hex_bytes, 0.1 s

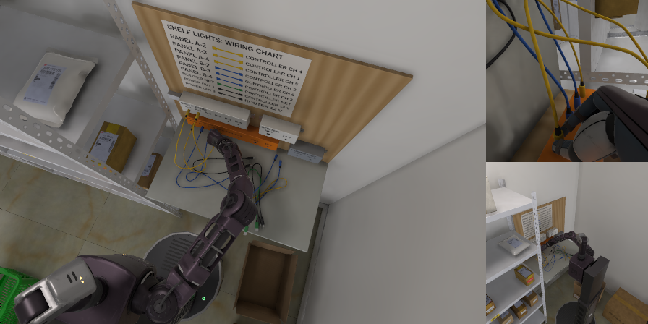R -99 1027 475, 17 73 66, -97 0 25, 0, tips 12 30 104, 13 48 106, 6 38 53, -8 36 47, -18 35 43. Base. Camera 1977, 1 94 33, 100 -1 0

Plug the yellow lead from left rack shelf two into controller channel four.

7E67F48117BC7F67B0FFF800800800800800800800800800800800800800800800800800800
